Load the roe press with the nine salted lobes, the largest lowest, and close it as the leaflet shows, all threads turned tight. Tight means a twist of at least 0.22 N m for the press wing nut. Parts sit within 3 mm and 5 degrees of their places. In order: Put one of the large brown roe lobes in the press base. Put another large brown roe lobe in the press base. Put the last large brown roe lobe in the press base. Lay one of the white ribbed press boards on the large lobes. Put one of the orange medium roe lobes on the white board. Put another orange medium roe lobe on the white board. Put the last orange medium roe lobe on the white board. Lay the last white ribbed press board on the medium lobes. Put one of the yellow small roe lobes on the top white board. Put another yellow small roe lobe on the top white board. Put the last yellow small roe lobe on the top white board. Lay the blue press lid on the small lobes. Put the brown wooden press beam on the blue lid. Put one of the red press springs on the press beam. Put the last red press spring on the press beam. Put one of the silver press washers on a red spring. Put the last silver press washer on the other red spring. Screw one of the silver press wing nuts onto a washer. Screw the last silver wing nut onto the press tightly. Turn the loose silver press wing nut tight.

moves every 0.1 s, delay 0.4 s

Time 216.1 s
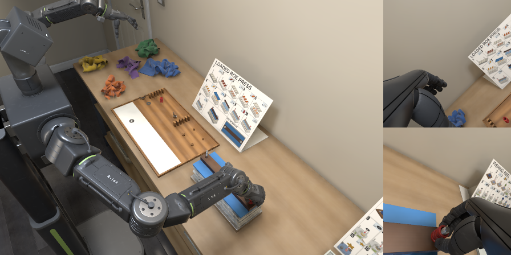C546 R555732387499600504600501507012t513525605i520551606m505547603r492536547l481535543e471672340 L425658561517598509414520453080t513510603i518411604m503410605r489410602l476412586e324642542

Rt501504499i499496499
Rt499500500i499500500
R499499500t500499500i500501500m500501500
Rt500498500i500502500m500502500
Rt500498500i500502500m500503500
Rt500497500i500503500m500504500
Rt500494500i500508500m500509501r500499503l500499503
R499499499t500496500i500506499m500509501
Rr500498506l501498505
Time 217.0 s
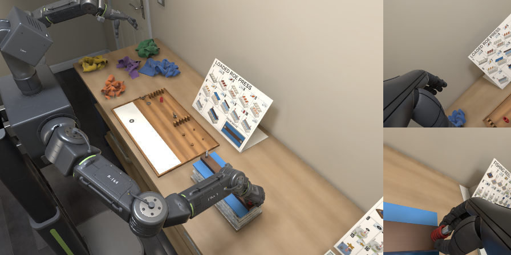C546 R555733387499600504600501507015t513523605i520553606m505549604r492536547l481535543e471672340 L425658561517598509414520453080t513510603i518411604m503410605r489410602l476412586e324642542

R499499499l500500503
Rm500501500r500500503l500500502
Rr500500502l500500501
Rr500500502l501499502
R499498500
